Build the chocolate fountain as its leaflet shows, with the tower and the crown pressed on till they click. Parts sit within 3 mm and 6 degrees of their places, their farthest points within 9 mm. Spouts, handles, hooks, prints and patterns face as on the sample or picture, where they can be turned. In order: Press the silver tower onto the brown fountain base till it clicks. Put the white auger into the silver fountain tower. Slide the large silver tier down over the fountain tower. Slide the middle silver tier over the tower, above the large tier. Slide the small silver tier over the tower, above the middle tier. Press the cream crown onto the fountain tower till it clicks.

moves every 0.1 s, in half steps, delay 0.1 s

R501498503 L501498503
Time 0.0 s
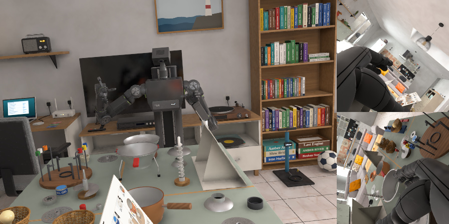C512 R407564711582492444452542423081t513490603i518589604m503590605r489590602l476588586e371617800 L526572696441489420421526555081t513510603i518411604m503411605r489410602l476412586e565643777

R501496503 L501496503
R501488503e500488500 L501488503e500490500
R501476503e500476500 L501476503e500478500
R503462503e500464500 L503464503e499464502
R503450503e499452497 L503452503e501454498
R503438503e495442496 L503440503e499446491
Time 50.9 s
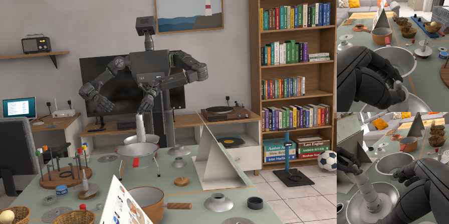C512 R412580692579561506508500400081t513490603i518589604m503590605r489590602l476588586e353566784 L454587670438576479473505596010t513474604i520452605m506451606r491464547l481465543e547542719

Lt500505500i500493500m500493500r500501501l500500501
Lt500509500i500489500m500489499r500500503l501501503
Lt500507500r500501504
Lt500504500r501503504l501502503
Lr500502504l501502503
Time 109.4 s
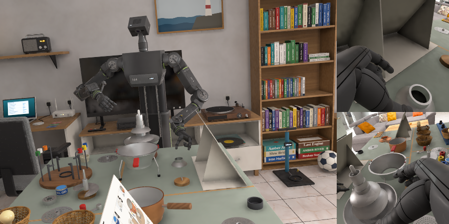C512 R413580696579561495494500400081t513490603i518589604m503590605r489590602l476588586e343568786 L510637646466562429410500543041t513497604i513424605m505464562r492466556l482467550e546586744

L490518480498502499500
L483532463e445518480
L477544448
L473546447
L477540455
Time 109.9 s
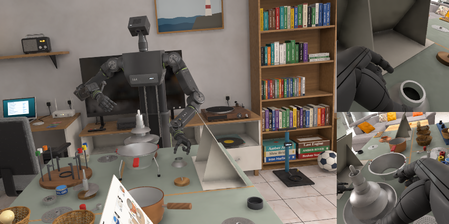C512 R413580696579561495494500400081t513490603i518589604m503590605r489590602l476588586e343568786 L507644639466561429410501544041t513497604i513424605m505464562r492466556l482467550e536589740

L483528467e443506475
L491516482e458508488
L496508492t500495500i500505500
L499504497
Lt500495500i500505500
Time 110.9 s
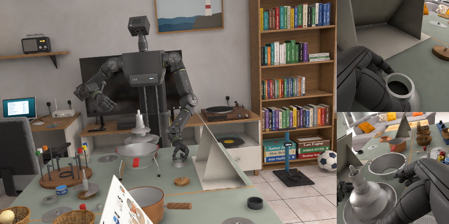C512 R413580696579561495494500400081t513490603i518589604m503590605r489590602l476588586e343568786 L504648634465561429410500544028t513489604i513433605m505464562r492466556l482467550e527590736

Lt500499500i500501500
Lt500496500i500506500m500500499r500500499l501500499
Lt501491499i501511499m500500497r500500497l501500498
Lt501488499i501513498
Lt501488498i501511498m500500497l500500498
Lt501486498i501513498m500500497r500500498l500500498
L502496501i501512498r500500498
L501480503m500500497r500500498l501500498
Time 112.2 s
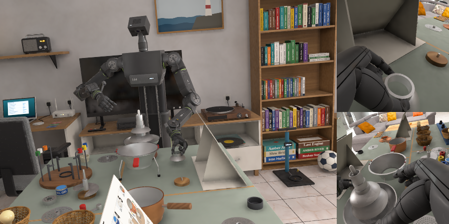C512 R413580696579561495494500400081t513490603i518589604m503590605r489590602l476588586e343568786 L501635636462561431412500548026t512488604i513436605m505463554r492467550l482467545e535590740

L442380544500534500500m500499498r500499498l500499499e568474510
L438380547499536502500e562470503
L438380547497538501500e558466496
L438378547497538501500e552464489
L437378547499538502500e543462483
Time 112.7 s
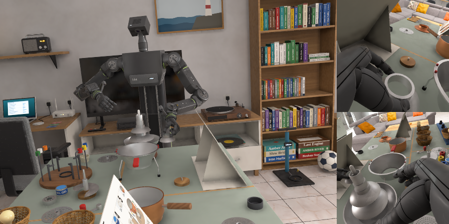C512 R413580696579561495494500400081t513490603i518589604m503590605r489590602l476588586e343568786 L489611645447561442427501568026t512488604i513436605m505462552r492466548l482466544e548584741

L437380547500538500500e537460476
L437378545500538500500e529460469
L439380545500536500500t501487498r499499499l500499499e524460464
L439378545499536502500e517460459
L437380547499536502500e510460455
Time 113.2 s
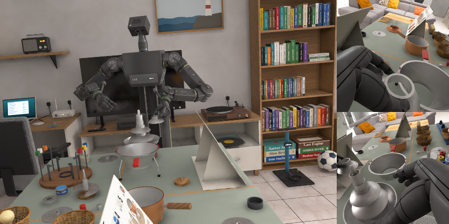C512 R413580696579561495494500400081t513490603i518589604m503590605r489590602l476588586e343568786 L476587654434561457446500584026t512488604i513436605m505462552r491465547l482465543e553576735

L437394547499536502500e500466456
L434414548499534502500e490476459
L431442549499530502500e481488467
L429466551499528502500
L439490545500522500500
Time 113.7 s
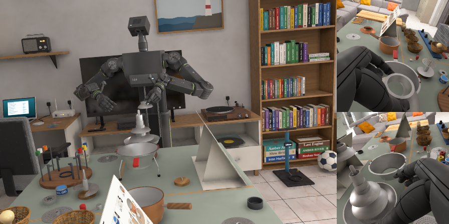C512 R413580696579561495494500400081t513490603i518589604m503590605r489590602l476588586e343568786 L462571664425561473466500594026t512488604i513436605m505462552r491465547l482465543e551572727

L450510536500518500500
L468526527
L482540517
L492548510499504502500
L499552504
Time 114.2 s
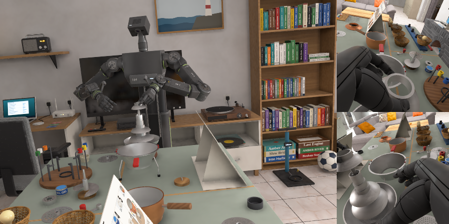C512 R413580696579561495494500400081t513490603i518589604m503590605r489590602l476588586e343568786 L454577670423561479473500596026t512488604i513436605m505462552r491465547l482465543e548575729

L501552503
L501550503e503512518
L501534503
L501518503
hold
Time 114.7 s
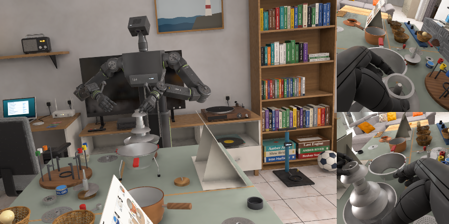C512 R413580696579561495494500400081t513490603i518589604m503590605r489590602l476588586e343568786 L454585670423560479474500597026t512488604i513436605m505462552r491465547l482465543e549578732

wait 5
L503498503
hold
hold
hold
L500502500499500502500
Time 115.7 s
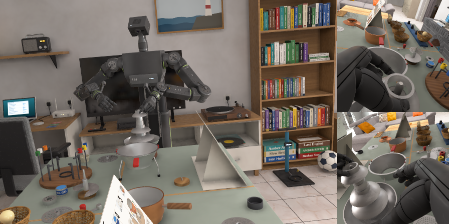C512 R413580696579561495494500400081t513490603i518589604m503590605r489590602l476588586e343568786 L455586670423560479474500597026t512488604i513436605m505462552r491465547l482465543e549578732

L500506500
L499514502499500504500
L501520503
L501524504
L501526503
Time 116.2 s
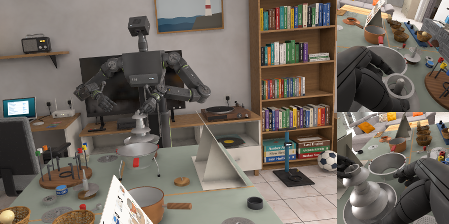C512 R413580696579561495494500400081t513490603i518589604m503590605r489590602l476588586e343568786 L454589670422559479474500597026t512488604i513436605m505462552r491465547l482465543e549579734

L501528503
L501530503
L501528503
L501528503t501490499i501510499r500499500
L502522501t500497500i500503500
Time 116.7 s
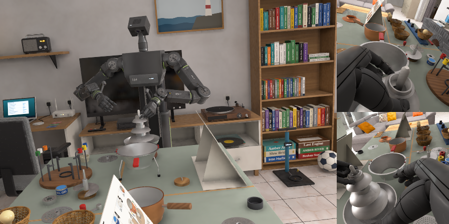C512 R413580696579561495494500400081t513490603i518589604m503590605r489590602l476588586e343568786 L454595670422559479474500597026t512488604i513435606m505462552r491465547l482465543e549581737

L502514501t500501500i500499500r500501500
L502506501t500501500i500499500r500501500
L501502503t500502500i500498500
Lt500502500i500498500
Lt500505500i500494500m500500502r500500501l500501501
Lt500506500i500493500m500501505r500500503
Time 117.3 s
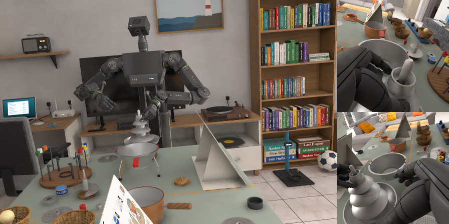C512 R413580696579561495494500400081t513490603i518589604m503590605r489590602l476588586e343568786 L454597670422559479474500597031t512491605i512432606m505462552r491465547l482465543e548582738

Lt501504500m500502506r500499504l500502504
Lt501502500m500501506r500501505
Rm500499500 Lm500500505r500501503
Ri498500500m500487500r500493501l500499501 Lr500500502l501501502
Ri497500500m500460488r500468497l501483506 Lr500500502l501501502
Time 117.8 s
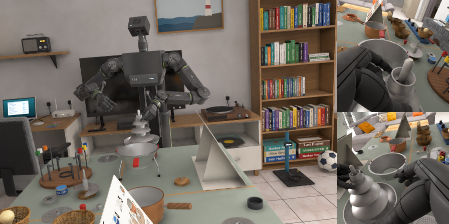C512 R413580696579561495494500400081t513490603i518589604m503589605r489590602l476588586e343568786 L454597670422559479474500597038t513495605i512426606m505464561r492466552l482467547e548582738

Ri496500500m501453471r501447476l505456499 Lm500500501
Ri497500500m502464460r502454458l506447476 Lr500500502
Rm502484469r502475461l504464460 Ll500500501
Ri499500500r501495478 Lr500500501
Rm500499495r500500491l500500485 Ll500499501
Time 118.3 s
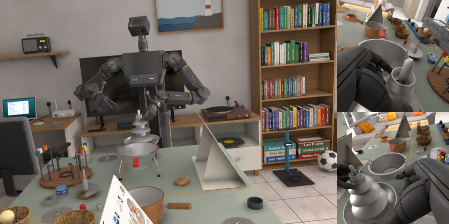C512 R413580696579561495494500400061t513489603i513589604m505537566r491533562l482532560e343568786 L454597670422559479474500597038t513495605i512426606m505464562r492466555l482468549e548582738

Rr500501495l500501495
R495506503499504502500t500505501i500495501m500500499 L511494504
R484518499499512502500 L529488509e528480503
R465536497501522503500t500505501 L552480515
R447554493503532505500t500504501i500496501 L573474522
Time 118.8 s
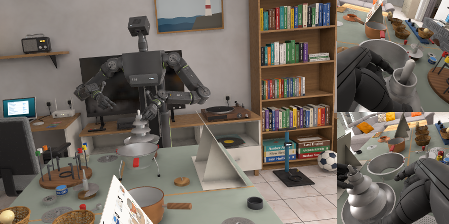C512 R411582696578562492490500400054t513494604i513584605m505537563r492534556l482533550e343568789 L457596670422559479474500597038t513495605i512426606m505464562r492466555l482467550e552579738

R436568490503540505500t500502500i500498500 L584470525500504500500
R428578489503544505500 L586466526501510498500
R422584487504548506500 L586466526501520498500
R420586487504548508500 L589464525499530497500
R420586487504550508500 L590464527501538498500
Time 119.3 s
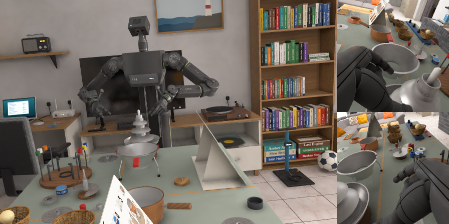C512 R397596693572564473463502407050t513497604i513582605m505537563r492534556l482533550e350575798 L473590675421559484480500598038t513495605i512426606m505464562r492466555l482467550e570563744

R420586487504550508500 L591462530501544496500
R426578489504546508500 L584464527501542498500
R438568490504538506500 L571468521501536498500
R448556492503532505500 L558474515498528499500
R454550492503528505500 L551478512498522499500
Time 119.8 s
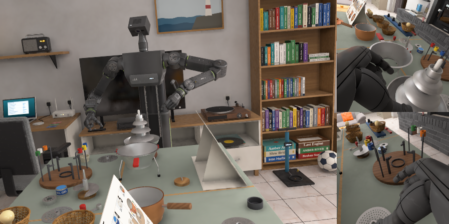C512 R382612689558568454437502422050t513497604i513582605m505537563r492534556l482533550e362585802 L490584681421561507509500600038t513495605i512426606m505464562r492466555l482467550e582536747

R449554490503532505500 L545480510498520499500
R439564489503538505500 L541480511500520500500
R431574486503544505500 L529484509500518500500
R429578485503546505500 L515488507
R439570489503540505500
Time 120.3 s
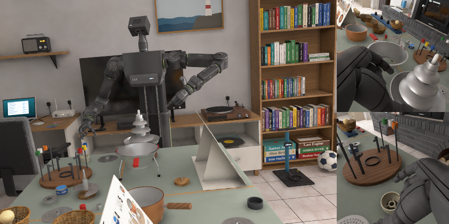C512 R370625686543570443420501440050t513497604i513582605m505537563r492534556l482533550e376593800 L498580683423562517522500598038t513495605i512426606m505464562r492466555l482467550e584529751

R451556490503534505500
R466538495503522505500 L499498504
hold
hold
R497502501500502500500
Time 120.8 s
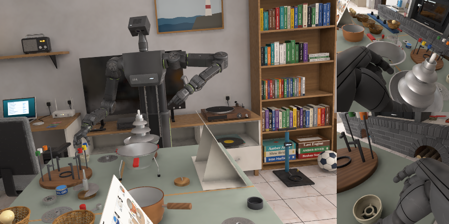C512 R361634684530572438410499456050t513497604i513582605m505537563r492534556l482533550e385597796 L499580683424562518523500597038t513495605i512426606m505464562r492466555l482467550e584529751

R499500502
hold
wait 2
R497498501
L497500503
hold
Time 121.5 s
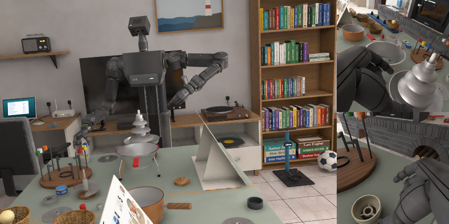C512 R361634684530572437410499456050t513497604i513582605m505537563r492534556l482533550e385597796 L499580684424562518523500597038t513495605i512426606m505464562r492466555l482467550e584529751

hold
hold
R506514489 L499498502
R512530475
R520548458
R525556449
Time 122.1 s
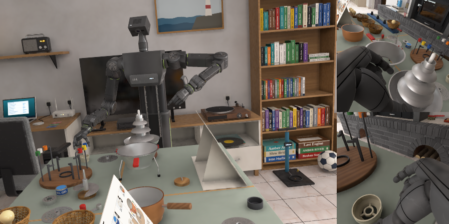C512 R362637682530572437410499456050t513497604i513582605m505537563r492534556l482533550e387598792 L498580684424562518523500597038t513495605i512426606m505464562r492466555l482467550e584529751

R524552453e518506443
R518540464e504500455
R511526478e497498472
R506512489t500503500i500496500
R501506496t500506500i500494500
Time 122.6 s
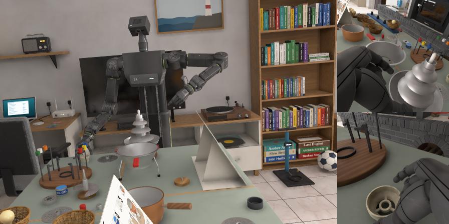C512 R366646674530572437410499456050t513497604i513582605m505537563r492534556l482533550e389599783 L498580683424562518523500597038t513495605i512426606m505464562r492466555l482467550e584529751

R501504498i500494500
Rt500505500i500494500
Rt499505500i499494500
Rt499505500i499494500
Rt500504500i500494500
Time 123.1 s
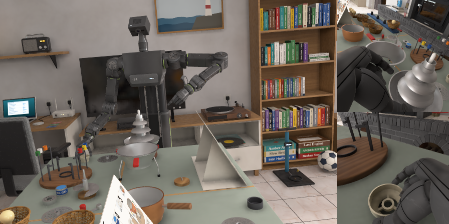C512 R366647673530572437410499456037t513504604i513572605m505537563r492534556l482533550e389599782 L498580683424562518523500597038t513495605i512426606m505464562r492466555l482467550e584529751

Rt500501500i500498500
Rt501505500i501493500m500500499r500500499l501500499
Rt501511500i501489500m500500497r500500497l501500498
Rt501513500i501488499
Rt500514500i501487499m500500497l500500498
Rt500514499m500500497r500500498l500500498
Rr500500498
Rm500500497r500500498l501500498
R499488502
